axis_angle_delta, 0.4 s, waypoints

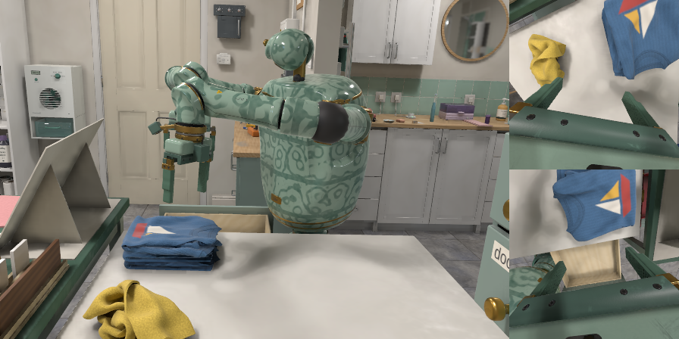R 473 23 1054, 2 -2 -100, 89 -45 3, 110. L 581 257 1032, 8 0 -100, -87 -48 -7, 110. Base. Camera 944 1131 1346, -51 -82 -26, -85 52 3

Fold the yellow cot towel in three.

left position: 1.0 1.7 -1.6; rotation: -0.08 -0.09 0.99 26.7
base: 0.0 0.0 0.0
